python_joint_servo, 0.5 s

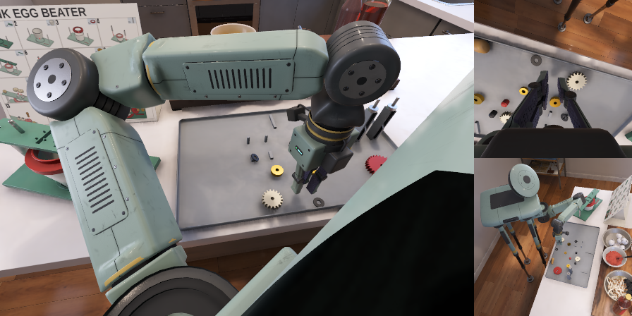R joints 3 109 62 131 58 97 -125, 303 -298 64, 0 -1 -100, 27 96 -1, 17. Torso joints 612. Base. Head -40 50. Camera 215 -48 421, 49 -41 -77, -64 -76 0
arm.servo_j([0.054, 1.900, 1.086, 2.283, 1.008, 1.686, -2.180])
arm.gripper.move(0.017)
torso.move(0.612)
base.move(0.000, 0.000, 0.000)
head.move(-0.700, 0.881)

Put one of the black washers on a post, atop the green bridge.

arm.servo_j([0.099, 1.920, 1.110, 2.267, 1.012, 1.665, -2.203])
arm.gripper.move(0.035)
